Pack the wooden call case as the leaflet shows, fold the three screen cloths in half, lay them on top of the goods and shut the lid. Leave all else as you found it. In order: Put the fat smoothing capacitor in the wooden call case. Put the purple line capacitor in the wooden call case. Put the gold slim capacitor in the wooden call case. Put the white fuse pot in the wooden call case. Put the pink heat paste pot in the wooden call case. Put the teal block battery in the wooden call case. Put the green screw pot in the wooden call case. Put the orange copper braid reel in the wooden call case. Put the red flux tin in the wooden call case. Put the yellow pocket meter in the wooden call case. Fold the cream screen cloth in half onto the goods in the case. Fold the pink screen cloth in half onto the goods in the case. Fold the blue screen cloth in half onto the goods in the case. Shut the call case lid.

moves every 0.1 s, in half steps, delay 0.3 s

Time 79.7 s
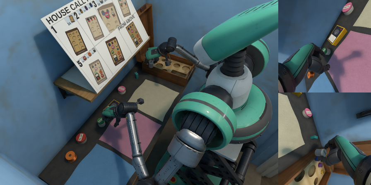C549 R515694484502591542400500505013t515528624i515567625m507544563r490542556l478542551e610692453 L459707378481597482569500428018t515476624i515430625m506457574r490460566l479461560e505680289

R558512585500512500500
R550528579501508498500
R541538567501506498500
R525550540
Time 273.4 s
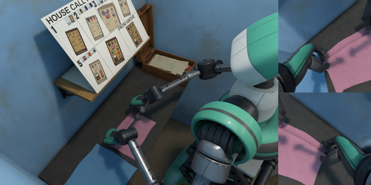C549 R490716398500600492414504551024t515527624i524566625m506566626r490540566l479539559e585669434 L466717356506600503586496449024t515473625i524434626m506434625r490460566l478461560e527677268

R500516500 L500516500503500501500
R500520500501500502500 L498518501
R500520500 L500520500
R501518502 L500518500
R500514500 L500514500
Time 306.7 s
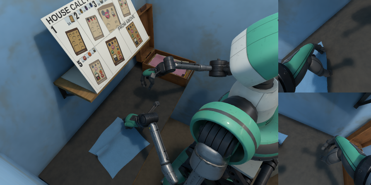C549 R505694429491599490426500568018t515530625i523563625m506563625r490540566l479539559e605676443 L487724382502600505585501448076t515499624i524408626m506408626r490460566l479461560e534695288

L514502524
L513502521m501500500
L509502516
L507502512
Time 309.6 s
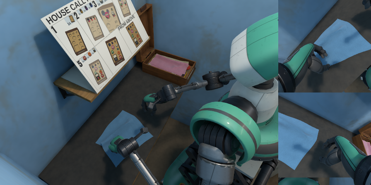C549 R507708393498599487431508572030t515524624i523569625m506569625r490540566l479539559e594683426 L474717343513599497568489428030t515475624i524431626m507430625r490460566l479461560e538678262

R499522440498502496500e463472494 L492506481
R499522440498502496500e463470489 L497504493
R497522441498502496500e464470485
R498520447497502497500e467474483
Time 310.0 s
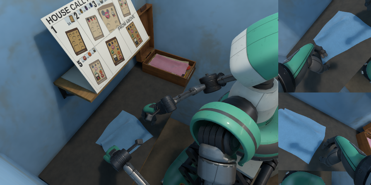C549 R507713380501599487433510573030t515524624i523569625m506569625r490540566l479539559e589682421 L470720333515599495565486425030t515475624i524431626m507430625r490460566l479461560e540676260

R499516455e474480483
R500510468499502498500e482488483
R501506480
R501504491
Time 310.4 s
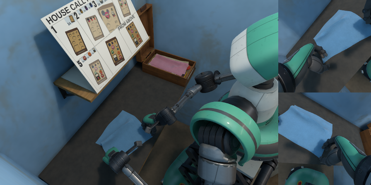C549 R507718368503599486434513574030t515524624i523569625m506569625r490540566l479539559e581676418 L470720331515599495565486425030t515475624i524431626m507430625r490460566l479461560e540676260

hold
hold
hold
R501506502 L500506500
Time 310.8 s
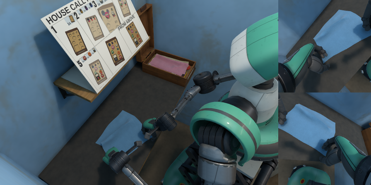C549 R507719363504599485435514575030t515524624i523569625m506569625r490540566l479539559e579674415 L470720332515599494565486425030t515475624i524431626m507430625r490460566l479461560e540676260

R501512502 L500512500
R501514502 L501514502
R501512502 L501512502
R501510502 L501508502
R500506500 L501506502
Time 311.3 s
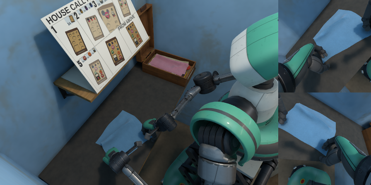C549 R507721363504599485435514575030t515524624i523569625m506569625r490540566l479539559e579675415 L470721332515599494565486425030t515475624i524431626m507430625r490460566l479461560e540676260

R500504500 L501506502
R500504500
L502504499
Lm500499501
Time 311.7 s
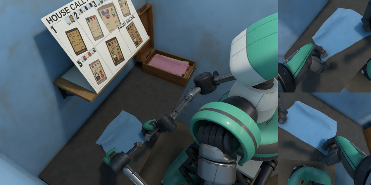C549 R507723363504599485435514575030t515524624i523569625m506569625r490540566l479539559e580676415 L470724332515599494565486425030t515475624i524431626m506431625r490460566l479461560e541676260

L502504499
hold
Rm500501501 Li500499500
Lm500498502
Ri501501500
R503502501 L504504498
R504502500499498498500i500501500m500501501 L507504497
R505502502499496498500 L512506497497496497500
R509504505500496500500 L516506496m500498501
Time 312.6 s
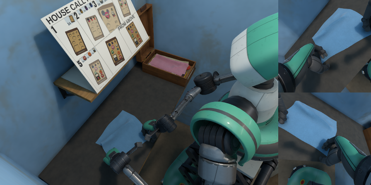C549 R507723364503599485435513575030t515524624i524569625m506569625r490540566l479539559e580676415 L470724332514599495565487425029t515475624i524431625m506432625r490460566l479461560e541676261

R511504506500494500500m499500501 L522506495497494497500
R516504507499492498500 L526506494498492496500
R516504508499490498500 L530506494498490494500
R520504511499490498500 L532506494496490495500m501502501
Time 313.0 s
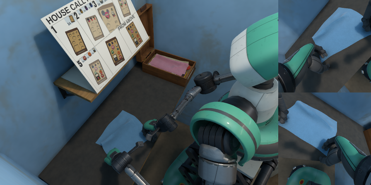C549 R508723364503599485433513573030t515524624i524570625m507569625r490540566l479539559e580676416 L471723332514599494567486427031t515475624i524431625m506429626r490460566l479461560e542676260

R520504511499490498500 L536506494496490495500
R520504513500490500500 L536506494495488493500m501504500
R519504514500488500500 L536506494495488493500
R519504514501488497500m499501501 L537508496497488493500m500505499
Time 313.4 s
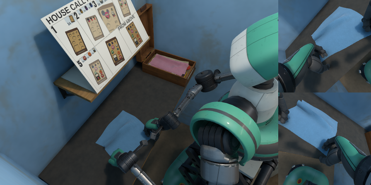C549 R511723365505599485428514568030t515524624i524570625m506569625r490540566l479539559e583676420 L477723331516599494571485432031t515475624i524431625m506427626r490460566l479461560e547677260

R518504512501490497500e510494524 L535506496498488494500
R518504512499490498500m499502501 L533506497496490495500
R516504513499490498500 L532504498496490495500
R516504513499490498500 L529504497498490494500
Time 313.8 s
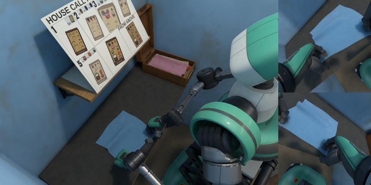C549 R514723368506599486422513562030t515524624i524570625m506569626r490540566l479539559e586677425 L483723330519598495577482438030t515475624i524431625m507430625r490460566l479461560e552677259

R513504512500492500500m500502500 L525504498498492494500
R511504511502494499500 L523504499498492496500
R510504509501496497500 L519504499497494497500i500501500
R509502507499496498500 L517504500498496496500
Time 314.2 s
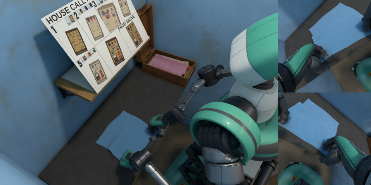C549 R517723369507599486418514555031t515524624i524570625m506569626r490540566l479539559e588676429 L489723330521598495580480444029t515475624i524430625m506432625r490460566l479461560e557677259

R507502506499496498500 L513504499498498496500m500500501
R504504505 L511504500498498496500
L508504499
R503504503500500500500m500500501
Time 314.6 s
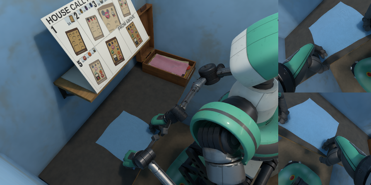C549 R518723371508599487416514553031t515524624i524570625m506570625r490540566l479539559e589675431 L492723330522597495582478447029t515476624i524431625m506432625r490460566l479461560e560677259

Lm500499500
hold
R503502501t500497500i500502500m499504501 Lt500503500i500497500m500497500
R503496501t500493500i500507500m499509501 L504498498t500507500i500492500m500491501
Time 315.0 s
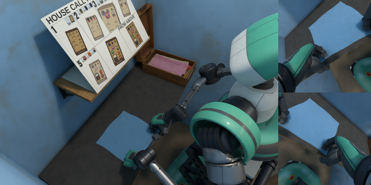C549 R518723371507599487415513552031t515524624i524570625m507570625r490540566l479539559e590675432 L493723330523597494582478448029t515476624i524431625m506431625r490460566l479461560e560677259

R501488502i500506500m499510500 L504492500i500491500m500490501
R495482504m499509500 L497488503500500500500i500491500m500491501
R487480510501500502500m500501500 L487484510501500502500i500498500m500494500
R474482517503500503500m501498500 L474486517502500506500i500501500m500501500
